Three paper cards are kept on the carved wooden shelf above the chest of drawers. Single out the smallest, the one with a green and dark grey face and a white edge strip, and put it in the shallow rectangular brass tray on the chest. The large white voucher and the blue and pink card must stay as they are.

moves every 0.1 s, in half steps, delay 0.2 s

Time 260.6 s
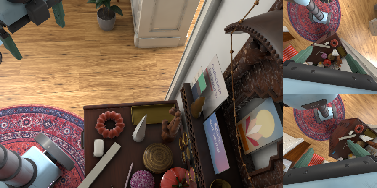C562 R416625286500600500562500579110e350597263 L457619342500600501563500578110e421601396

hold
L512504498499498494500
L528508495496492487500e516512510
L546512495493488479500e531522517
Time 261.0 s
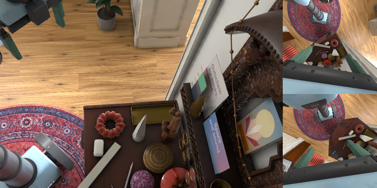C562 R416625286500600500562500579110e350597263 L457619342500600501563499578110e421601396

L560516494490486473500e532524521
L568516493489484471500e519518519
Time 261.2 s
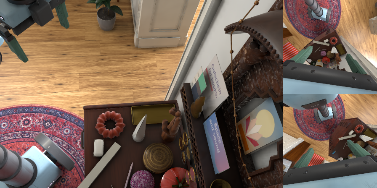C562 R416625286500600500562500579110e350597263 L460621341506600499560497580110e423602397

L565516491491484469500
L565516491491482469500
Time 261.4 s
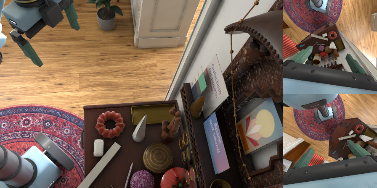C562 R416625286500600500562500579110e350597263 L468622340517598496555494584110e426605399

L566516493489482469495
L570516495489484469500e515518516
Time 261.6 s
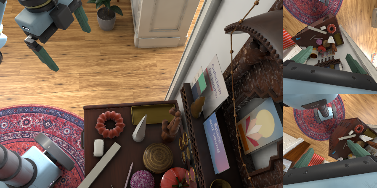C562 R416625286500600500562500579110e350597263 L475624339529596494548491587110e427606400

L570516495489484469494e525524516
L570516493489484467500e520520513
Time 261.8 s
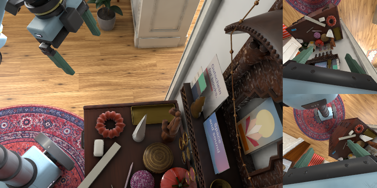C562 R416625286500600500562500579110e350597263 L482626339540592493541489590105e427607402

L570516493491484467495e513514508
L568514495491482469500
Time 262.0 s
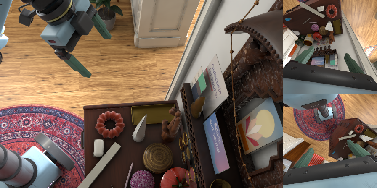C562 R416625286500600500562500579110e350597263 L490628338550586492535488593099e430610403

L568514495489484469494
L572516496489484469500
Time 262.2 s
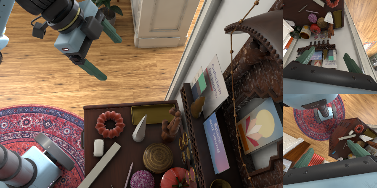C562 R416625286500600500562500579110e350597263 L497630337561579493527488595094e432611404

L577518498489484469495
L576518496491482469500
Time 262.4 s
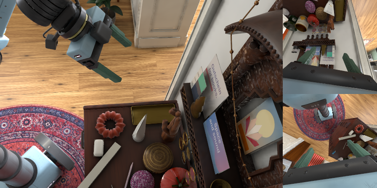C562 R416625286500600500562500579110e350597263 L505631337570571494520489597088e433612404

L576518496491482469494
L581518497491484469500
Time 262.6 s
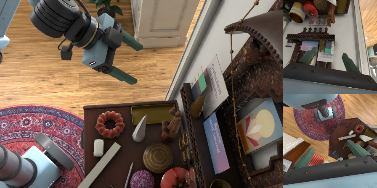C562 R416625286500600500562500579110e350597263 L513633337578563496513491599083e435613404

L587520498491484469495e543520479
L587522500491486471500e551530477
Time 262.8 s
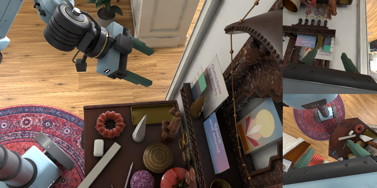C562 R416625286500600500562500579110e350597263 L521635336585553499505493600077e437613401

L581522501492488477500e543526477
L563518502493492485500
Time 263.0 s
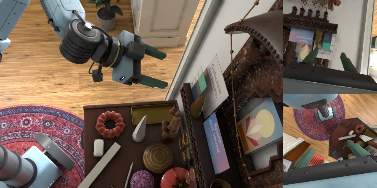C562 R416625286500600500562500579110e350597263 L531637336590544503499496600072e441615399

L545512501496496490500
L527506502
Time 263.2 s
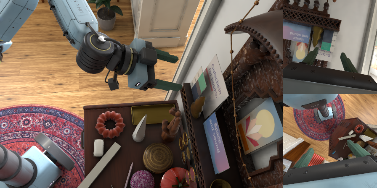C562 R416625286500600500562500579110e350597263 L539640336593537505495499600072e446618396

L511502502
L502500502500498500500
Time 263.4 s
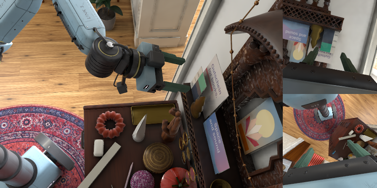C562 R416625286500600500562500579110e350597263 L543641336594534506494500600072e448619394

hold
hold
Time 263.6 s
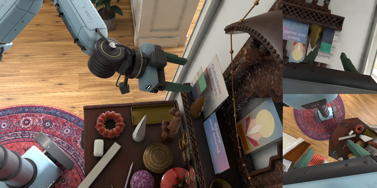C562 R416625286500600500562500579110e350597263 L544641337594534506494500600072e449619394

L514496498
L537488492
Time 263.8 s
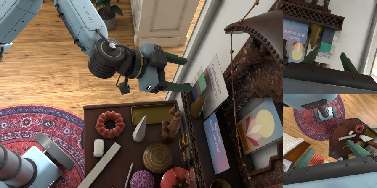C562 R416625286500600500562500579110e350597263 L544641336594534507493500600072e449619394

L547492492
L544502495
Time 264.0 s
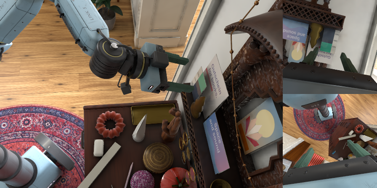C562 R416625286500600500562500579110e350597263 L546640336594534507493500600072e449619393

L532508499
L523508502
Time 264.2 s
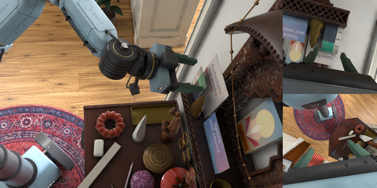C562 R416625286500600500562500579110e350597263 L552640335594535507493500600072e451619389

L512504502
hold
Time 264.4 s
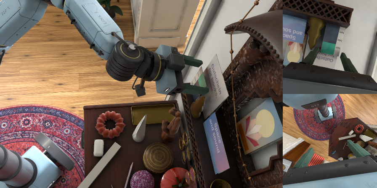C562 R416625286500600500562500579110e350597263 L555641335594535507493500600072e453620387

L500500500
L500500500502500500497
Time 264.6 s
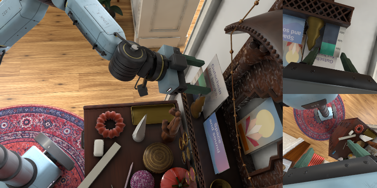C562 R416625286500600500562500579110e350597263 L556641336594534507493500600072e453621387

hold
L500500500500500500497
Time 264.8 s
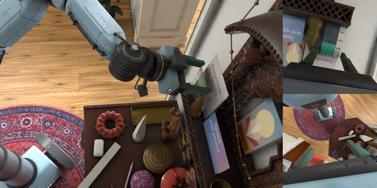C562 R416625286500600500562500579110e350597263 L556641335594534507493500600072e453621387

hold
L500500500500500500497
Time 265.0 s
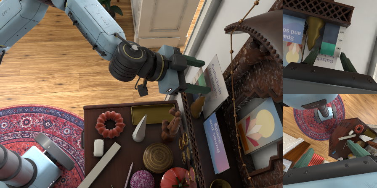C562 R416625286500600500562500579110e350597263 L556641336594534507493499600066e453621386

hold
L500500500500500500497
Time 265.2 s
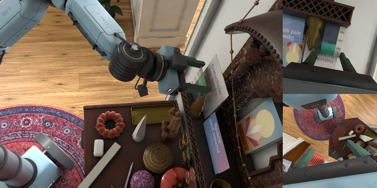C562 R416625286500600500562500579110e350597263 L556641335594534507493499600063e453621387

hold
L500500500500500500497
